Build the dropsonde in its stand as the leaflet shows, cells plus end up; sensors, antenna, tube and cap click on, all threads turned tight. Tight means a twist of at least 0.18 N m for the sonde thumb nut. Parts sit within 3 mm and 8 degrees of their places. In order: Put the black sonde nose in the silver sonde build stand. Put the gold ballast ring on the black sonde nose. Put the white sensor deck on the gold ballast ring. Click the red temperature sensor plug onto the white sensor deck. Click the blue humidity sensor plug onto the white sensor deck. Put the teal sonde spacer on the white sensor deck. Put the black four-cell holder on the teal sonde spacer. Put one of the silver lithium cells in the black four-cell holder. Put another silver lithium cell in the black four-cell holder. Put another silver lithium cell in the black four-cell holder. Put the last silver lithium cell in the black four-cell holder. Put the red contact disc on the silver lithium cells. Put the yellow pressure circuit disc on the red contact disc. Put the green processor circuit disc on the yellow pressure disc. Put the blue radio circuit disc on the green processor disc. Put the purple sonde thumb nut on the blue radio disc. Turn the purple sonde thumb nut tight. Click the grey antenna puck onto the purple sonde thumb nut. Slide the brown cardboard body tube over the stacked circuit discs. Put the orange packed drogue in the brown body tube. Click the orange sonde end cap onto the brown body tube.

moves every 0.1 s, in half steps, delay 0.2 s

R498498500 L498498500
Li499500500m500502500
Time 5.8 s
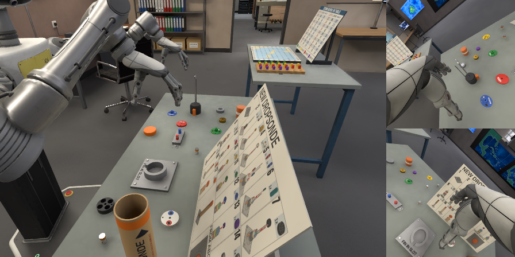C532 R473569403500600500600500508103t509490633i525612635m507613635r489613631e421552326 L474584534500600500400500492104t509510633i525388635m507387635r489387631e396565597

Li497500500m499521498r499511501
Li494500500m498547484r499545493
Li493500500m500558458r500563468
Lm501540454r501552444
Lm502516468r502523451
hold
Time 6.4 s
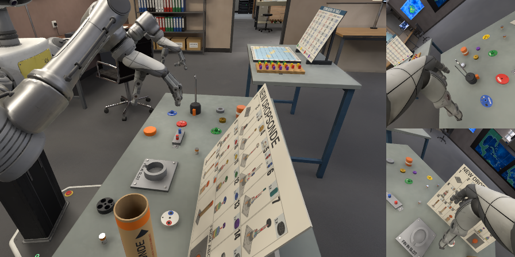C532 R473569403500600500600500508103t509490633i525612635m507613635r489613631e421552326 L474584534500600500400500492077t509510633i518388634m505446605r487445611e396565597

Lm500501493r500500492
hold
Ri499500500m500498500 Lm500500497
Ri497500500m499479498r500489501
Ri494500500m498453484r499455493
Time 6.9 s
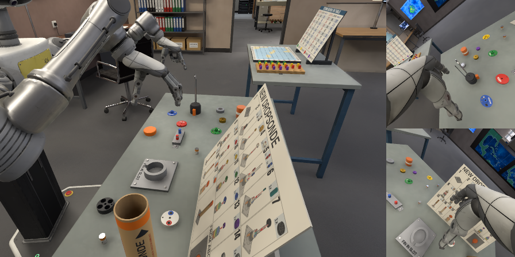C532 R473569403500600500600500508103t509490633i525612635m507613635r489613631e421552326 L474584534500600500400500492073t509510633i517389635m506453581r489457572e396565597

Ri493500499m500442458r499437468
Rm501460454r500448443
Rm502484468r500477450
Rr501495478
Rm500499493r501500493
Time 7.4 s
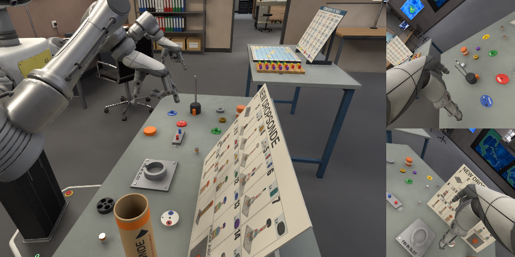C532 R473569403500600500600500508074t509490633i517612634m506549591r488544586e421552326 L474584534500600500400500492073t509510633i517389635m507453581r489457572e396565597

hold
hold
L496496499
L492486500500508500500
L487472499500516500500
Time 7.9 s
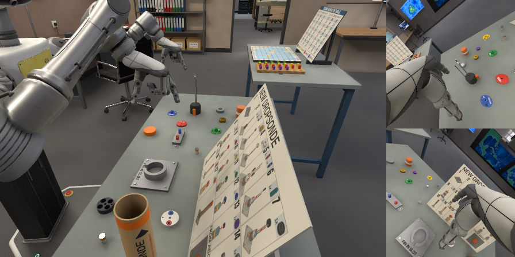C532 R473569403500600500600500508073t509490633i517612634m506547581r489543572e421552326 L474584534500600500400500492073t509510633i517389635m507453581r489457572e396565597

L481454498500526500500
L473440498500536500500
L467426499500544500500
L465418497500548500500
L469424497498544500500
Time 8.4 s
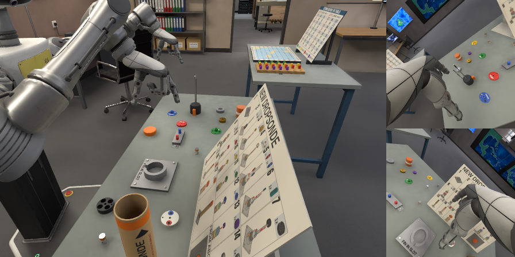C532 R473569403500600500600500508073t509490633i517612634m506547581r489543572e421552326 L470573533500600501401500515073t509510633i517389635m507453581r489457572e393559599

L473436498498538500500
L480450500498528500500
L485466499500520500500
L492482500500510500500
hold
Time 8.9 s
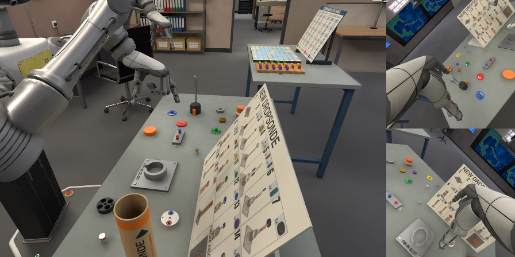C532 R473569403500600500600500508073t509490633i517612634m506547581r489543572e421552326 L463556533500600500412500548073t509510633i517389635m507453581r489457572e389551601

L498498500
hold
hold
hold
L496498499
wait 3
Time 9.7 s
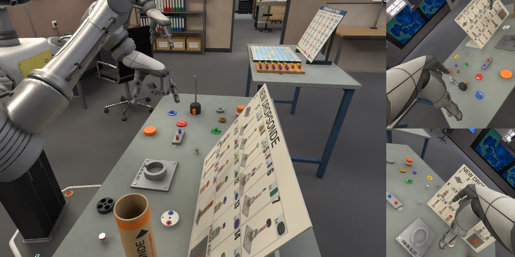C532 R473569403500600500600500508073t509490633i517612634m506547581r489543572e421552326 L462555533500600500414500550073t509510633i517389635m507453581r489457572e389550601

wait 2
B501502496
B503506485
B507511471
B511516457
B514520445
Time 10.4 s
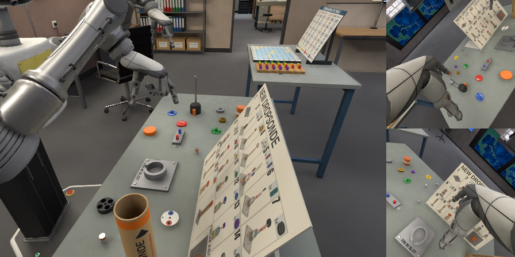C532 R472569401500600500600500505073t509490633i517612634m506547581r489543572e419552325 L465554530500600500415500553073t509510633i517389635m507453581r489457572e392550601

B516523437
B518525431
B518526428
B518526428
B517525432
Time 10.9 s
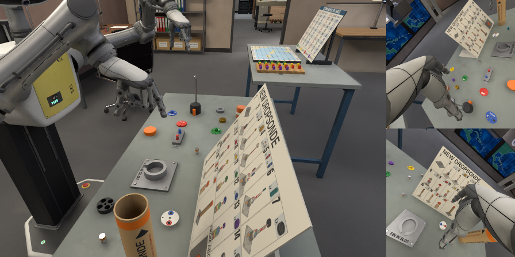C532 R465569382500600500598500482073t509490633i517612634m506547581r489543572e398552321 L487555510500600500429500571073t509510633i517389635m507453581r489457572e429550595

B515522439
B513519448
B510514460
B506509474
B503504489
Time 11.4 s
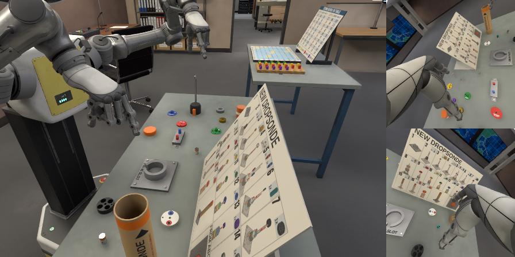C532 R453569366500600500592500460073t509490633i517612634m506547581r489543572e372552321 L504555485500600500447500585073t509510633i517389635m507453581r489457572e469550580

hold
hold
hold
hold
hold
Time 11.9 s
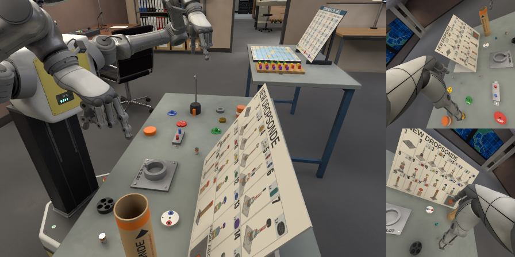C532 R451569363500600500591500457073t509490633i517612634m506547581r489543572e367552322 L505554481500600500450500587073t509510633i517389635m507453581r489457572e476550576

hold
hold
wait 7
L505512513498500502500t501495501i500504501
L512530528497498505500t501491501i499507501
L522550544494496510500t502489500i500509500
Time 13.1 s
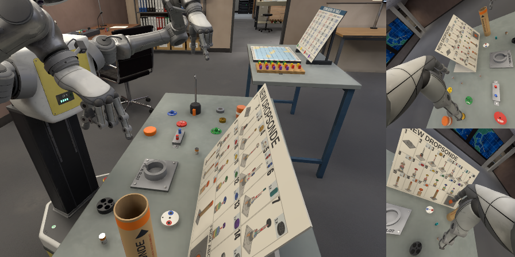C532 R451569363500600500591500458073t509490633i517612634m506547581r489543572e367552322 L506555481500600500450500587072t509510633i517390635m507453581r489457572e476550576

L529566557492496512500t502490500i500505499
L535578566491494514500t501492500i500504498
L536584570491494516500t501496500i500500499
L534588572491494516500t501497500i500503500
L530588573491494514500t500497500i500505500m500500499r500500499
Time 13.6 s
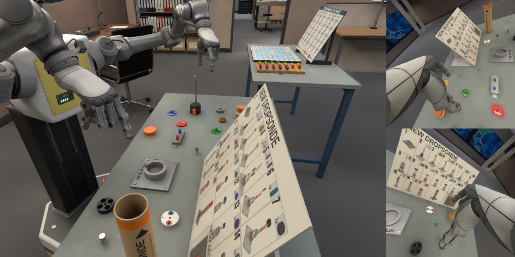C532 R451569364500600500591500458073t509490633i517612634m506547581r489543572e367552322 L513572495489599493447500585051t511495634i516402635m507453581r489457572e467557589

L520588575491494514500t500487500i500514500m500500497r500500497
L506588576491494514500t500501500i500501500m500501500r501500500
L492586575491494514500t500503500m500500501r500500501
L481582572493494514500
L471574566493496514500
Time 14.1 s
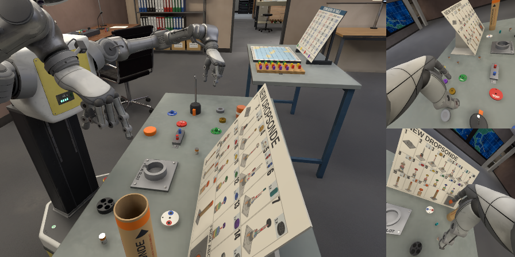C532 R451569364500600500591500458073t509490633i517612634m506547581r489543572e367552322 L518596515476595482442500582041t512489634i516409636m507453579r489457571e453563601

L466564559494496511500t500501500
L469548546495496507500
L476532530497498505500
L485516514
L495502503500500502500
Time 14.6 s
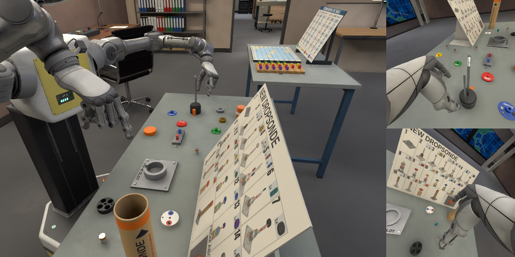C532 R451569364500600500591500458073t509490633i517612634m506547581r489543572e367552322 L511614530467591475439500579047t511493634i517406636m507453580r489457571e440566609

hold
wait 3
L496498499
hold
hold
hold
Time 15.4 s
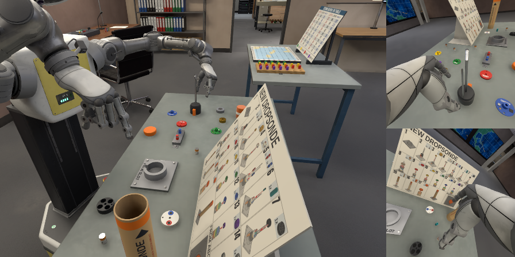C532 R451569364500600500591500458073t509490633i517612634m506547581r489543572e367552322 L510615531466591474439500579047t511493634i517406636m507453580r489457571e438567610

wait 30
L488512492
L481528486
L474540483
L471544482i500501500
L476542483502500500500
L481536486t500494500i500507500m500500499r500500499
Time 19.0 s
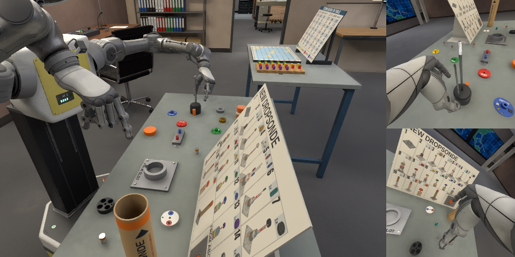C532 R451569364500600500591500458073t509490633i517612634m506547581r489543572e367552322 L507621528466591474439499579047t511493634i517406636m507453580r489457571e437569610

L483530489t500501500i500501500m501500500r501500500
L486526493t501498500i500503500m500500501
L491516496t501498500i500504500m500500501
hold
Li500505500r499500500
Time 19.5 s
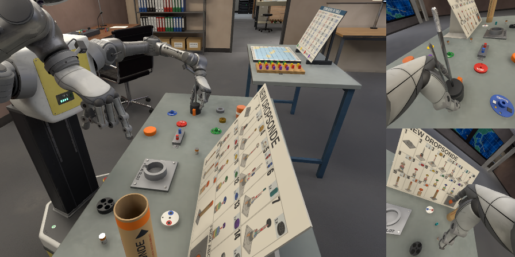C532 R451569364500600500591500458073t509490633i517612634m506547581r489543572e367552322 L502631525466591475439499579044t512491634i516409636m507453580r490457571e436574610

Lt501498500i500505500
Li500505500
Lt501498500i500501500
Lt500493500i500508499m500500498r500500499
Lt501483498i502518496m500500496r500500497
Lt502475496i503526494
Lt502475496m500500497r500500497
Lt502473495i503526494m500500497r500500497
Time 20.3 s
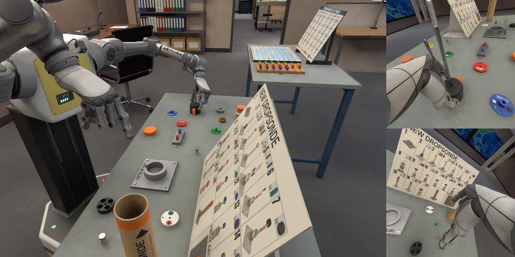C532 R451569364500600500591500458073t509490633i517612634m506547581r489543572e367552322 L502631525466591475439499579035t512487634i516418635m507453579r489457570e436574610

Lt501474496i502526494m500500497r500500497
L498494500t502474496m500500497r500499497
L498478498t502474495m500500497r500499497
L497460497t502474495m500500497r500499497
L493452487500506500500t501474495m500500497r500499497
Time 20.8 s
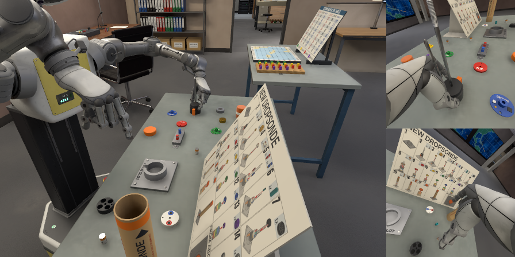C532 R451569364500600500591500458073t509490633i517612634m506547581r489543572e367552322 L502631525466591475439499579034t513486634i516419635m507453574r489456565e435574610

L490452472500514500500t501474495m500500497
L485464448500524500500t501474496m500499497r500499498
L478480425500534500500t501474496r500498499
L473486404500544500500t501474496m500499499
L468486388500552500500t501474495
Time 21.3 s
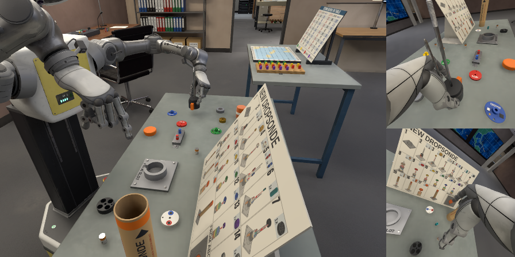C532 R451569364500600500591500457073t509490633i517612634m506547581r489543572e367552322 L500621518464591479447499585034t513486634i516418635m507452569r489455561e440571608

L466484382498556500500t501473495
L466484381498556500500t501473495
L464484379500554500500t501473495
L462484381500554500500t501474495
L462484381498554498500t501474495
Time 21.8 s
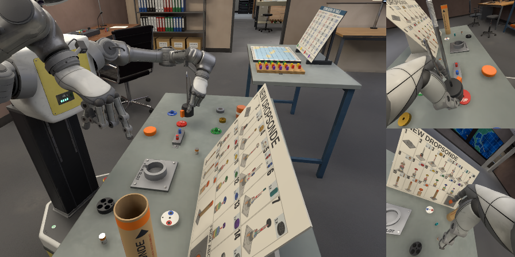C532 R451569364500600500591500458073t509490633i517612634m506547581r489543572e367552322 L492618490458591498493499600035t513486634i516419635m507451568r489453560e464586587

L464484381498554498500t501474495
L462484381500554500500t501474496
L462484381500554500500t501474496
L462488383498550500500t500474496
L460490384498546498500t500473495
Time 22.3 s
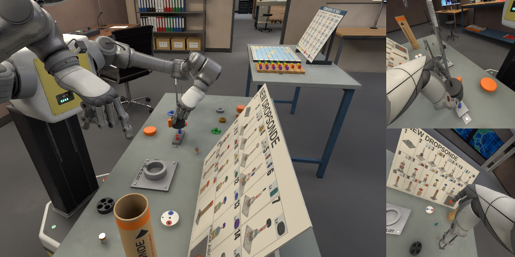C532 R451569363500600500591500457073t509490633i517612634m506547581r489543572e367552322 L482615458462590520543498590035t513486634i516419635m507451568r489453560e484592548

L461494386500536498500t500473495
L463498385500524498500t500473495
L464506389498512498500t500473495
L465510393498504498500t500473495
L472512410t500473495
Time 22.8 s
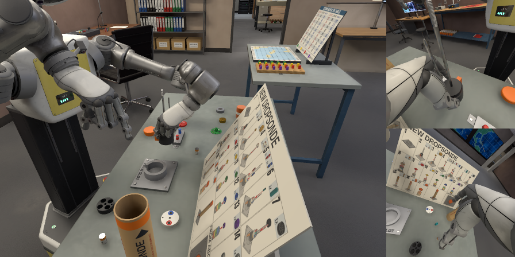C532 R451569363500600500591500457073t509490633i517612634m506547581r489543572e367552322 L473613426472590533574498567035t513486634i516419635m507451568r489453560e487589506

L478514429t500473495
L487522458t500473495
L494530483t500473495
L500522498t500473495
L500508502t500473495
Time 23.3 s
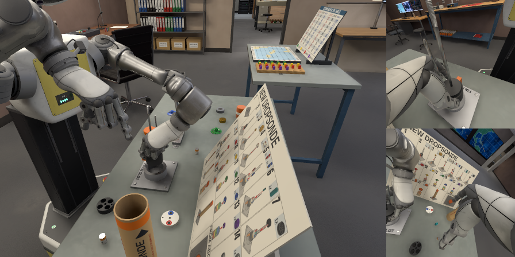C532 R451569363500600500591500457073t509490633i517612634m506547581r489543572e367552322 L466618404474590534576498565035t513486634i516419635m507451568r489453560e481587484

L500500502498500500500t500473495
Lt500473495
Lt500473495
Lt500473495
Lt500473495
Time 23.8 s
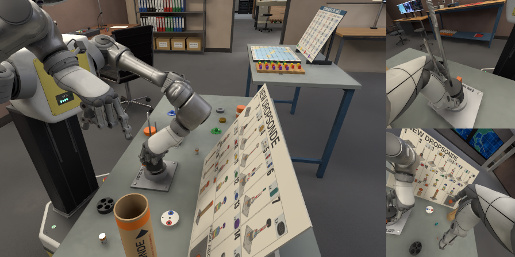C532 R451569363500600500591500458073t509490633i517612634m506547581r489543572e367552322 L466621403473591533576499565035t513486634i516419635m507451568r489453560e480589484

L499496506t499473495
L501496506t499473495
L501498506t499473495
Lt499473495
Lt499473495
Lt499473495
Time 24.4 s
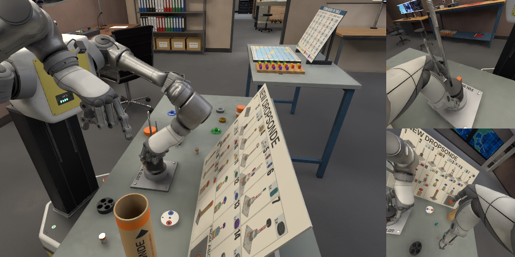C532 R451569363500600500591500458073t509490633i517612634m506547581r489543572e367552322 L466621403473591533576499565035t513486634i516419635m507451568r489453560e480589485

Lt499473495
Lt499473495
Lt499473495
Lt499473495
Lt499473495
Lt499473495
Lt499473495
Lt499473495
L498498502t499473495
L496502501500498500500t499473495
L496504501t498473495
L498504502t498473495
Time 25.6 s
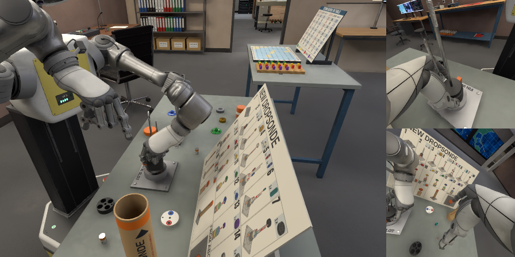C532 R451569363500600500591500458073t509490633i517612634m506547581r489543572e367552322 L466621404473591533576499565035t513486634i516419635m507451568r489453560e480589485

L498504502t498473495
L498504502t498473495
L498502502t498473495
L498502502t498473495
L498502502t498473495
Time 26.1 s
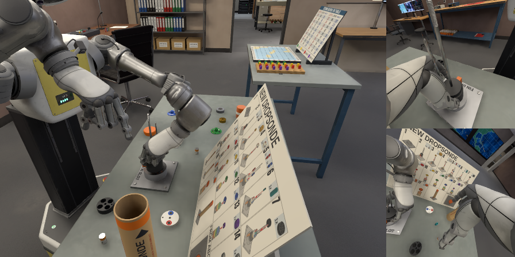C532 R451569363500600500591500458073t509490633i517612634m506547581r489543572e367552322 L466623403473591533575499566035t513486634i516419635m507451568r489453560e480590485

L498502502t498473495
L499502504t498473495
L499504504t498473495
L500504502t498473495
L500506502t498473495
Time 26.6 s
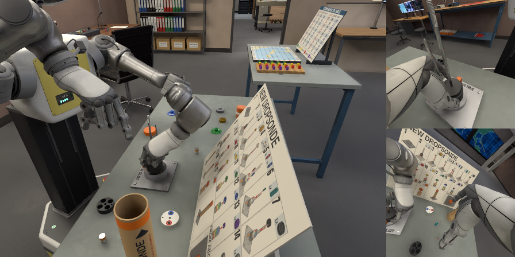C532 R451569363500600500591500458073t509490633i517612634m506547581r489543572e367552322 L466624403473591533575499566035t513486634i516419635m507451568r489453560e480591485

L498508502t498473495
L498510502t498473495
L498508502t498473495
L498506502t498473495
L498506502t498482498i503517497
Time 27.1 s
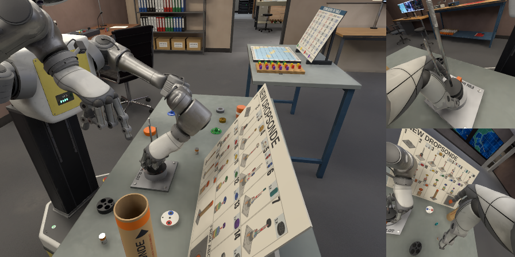C532 R451569363500600500591500458073t509490633i517612634m506547581r489543572e367552322 L466627403473591533575499566035t513486634i516419635m507451568r489453560e479592485

L499504504t499496500i500504500
Lt500501500i499500500
Li499500500
L498498502t500501500i500499500
hold
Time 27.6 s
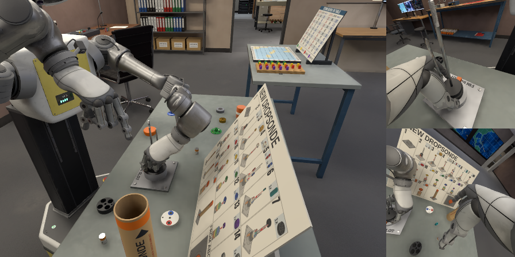C532 R451569363500600500591500458073t509490633i517612634m506547581r489543572e367552322 L466628403473591533575499566037t512488634i516417636m507451568r489453560e479593485

Lt499503500i500496500
Lt499505500i500490500m500501505r500502504
Lt499504500m500501506r500503507
Lt500501500i501495500m500500506r500503507
Lt500498500m500500506r500501506
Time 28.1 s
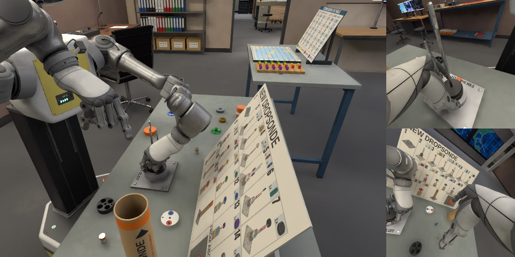C532 R451569363500600500591500458073t509490633i517612634m506547581r489543572e367552322 L466628403473591533575499566043t512492634i516412636m507452569r489454561e479593485

Lm500500506
Lm500501505r500500503
Lt500499500
Lt500499500
hold
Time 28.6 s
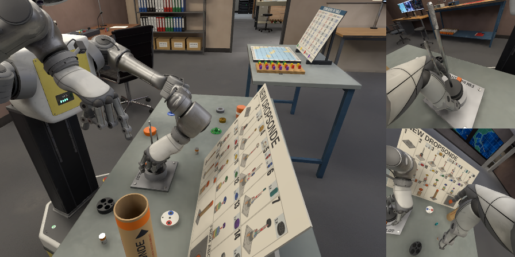C532 R451569363500600500591500458073t509490633i517612634m506547581r489543572e367552322 L466628403473591533575499566045t512492634i517407636m507453579r489456570e479593485

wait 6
L510488490
L523476475
L537466461e494436446
L546460459500498498500e495416440
L551462479500494498500t501497500i500504500e497432458
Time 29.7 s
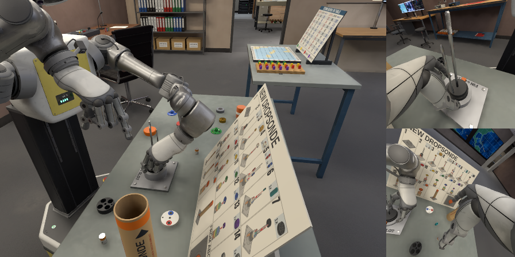C532 R451569363500600500591500457073t509490633i517612634m506547581r489543572e367552322 L469625399473590533575499566044t512491634i517407636m507453580r489457571e478590481

L549472510498492498500t501494500i499507500
L553484546498486498500t500496500i499504500
L555494574500482500500t500494500i500506500m500500499r500500499
L557500592500480500500t500502500i501501500m500499500r501500500
L558500596500480500500t500499500i500503500
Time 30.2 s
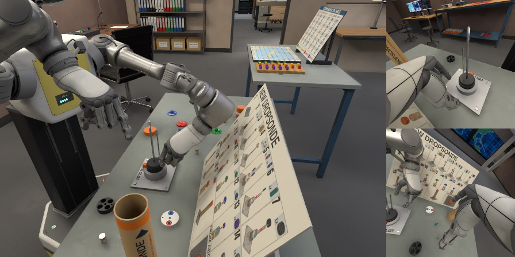C532 R451569363500600500591500458073t509490633i517612634m506547581r489543572e367552322 L484619401471591530569498572037t513486634i516413636m507453580r489457571e481578478

L558500598500480500500t500499500m500500501
L558500598500478502500e520506594
L558500598500478502500t500497500r499500500e515502589
L558500598500478500500t500494499i501508499m500500499r499500499e509502588
L558500598500480500500t501485498i502517497m500500496r500500497e503502581
